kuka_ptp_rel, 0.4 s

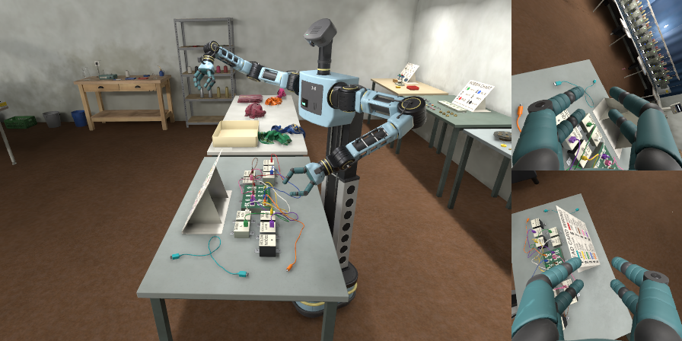R joints 101 63 -70 73 -75 90 -120, 570 -360 593, 40 40 -83, 71 -71 0, 40, tips 19 -28 131, 19 28 131, -19 28 131, -19 -28 131. L joints 86 111 -116 120 109 0 112, 461 432 343, 88 -18 -44, 24 -63 74, 34, tips 19 25 131, 19 -25 131, -19 -25 131, -19 25 131. Torso joints 902. Base. Camera 952 1318 888, -34 -84 -43, -92 38 -2

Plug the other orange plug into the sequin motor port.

R: PTP_REL {A1 0.02, A2 -0.10, A3 -0.01, A4 -0.06, A5 -0.04, A6 0.01, A7 0.03}
R: GRIP(40.1)
L: PTP_REL {A1 -20.80, A2 -15.82, A3 3.82, A4 -4.17, A5 19.95, A6 34.91, A7 -29.80}
L: GRIP(33.5)
